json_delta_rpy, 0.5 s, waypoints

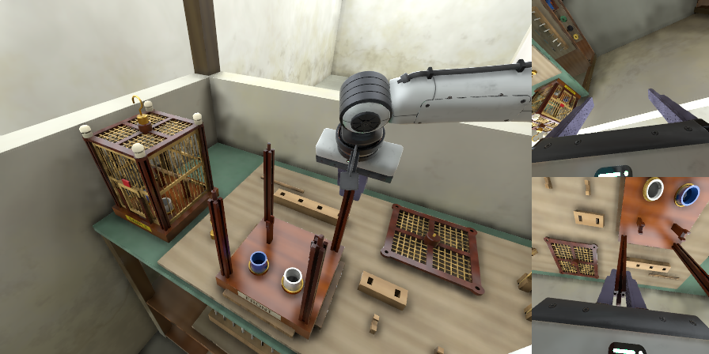R 445 -377 239, 25 -36 -90, 82 57 0, 20. L 339 384 430, 47 17 -86, -35 94 0, 128. Base. Head -25 37. Camera 147 -35 589, 73 -34 -60, -42 -91 0

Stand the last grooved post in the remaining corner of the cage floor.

{"right": {"position": {"x": -0.4, "y": -1.2, "z": -0.9}, "rotation": {"roll": 0.5, "pitch": 0.3, "yaw": 0.2}, "grip": 0.32}, "left": {"position": {"x": 1.6, "y": -1.1, "z": 0.2}, "rotation": {"roll": 0.1, "pitch": 0.1, "yaw": -0.5}}}
